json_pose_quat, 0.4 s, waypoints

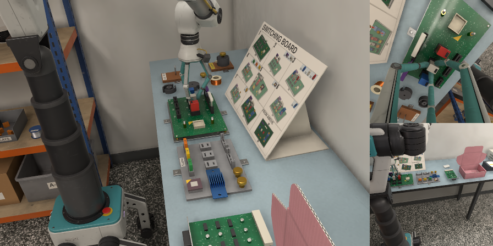R 491 -17 41, -3 0 -100, -100 -2 3, 18, tips 0 -14 197, 15 7 198, -14 7 198. Base. Camera 389 -1090 616, 5 84 -53, 99 -12 -9
{"arm": {"position": [0.491, -0.017, 0.041], "rotation": [0.009, 0.715, -0.699, -0.010], "gripper": 0.018, "thumb": [0.000, -0.014, 0.197], "index": [0.015, 0.007, 0.198], "middle": [-0.014, 0.007, 0.198]}, "base": [0.000, 0.000, 0.000]}

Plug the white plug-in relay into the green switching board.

{"arm": {"position": [0.492, -0.017, 0.042], "rotation": [0.005, 0.715, -0.699, -0.009], "gripper": 0.021, "thumb": [0.000, -0.015, 0.197], "index": [0.017, 0.008, 0.199], "middle": [-0.015, 0.007, 0.199]}}
